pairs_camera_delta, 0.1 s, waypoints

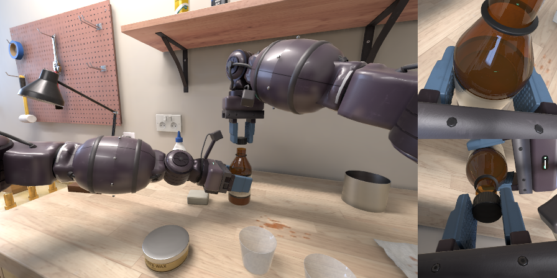R 84 -4 450, 0 99 17, -99 1 -10, 28. L 87 109 469, 95 22 24, 20 19 -96, 58. Camera 277, 0 -98 -19

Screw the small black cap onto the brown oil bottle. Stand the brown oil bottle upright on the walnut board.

R: position x=+2 y=+12 z=+0 rotation rx=+0.3 ry=+0.2 rz=-0.2 grip=-6 | L: position x=+0 y=-1 z=+0 rotation rx=+0.0 ry=-0.3 rz=-0.6 grip=-7
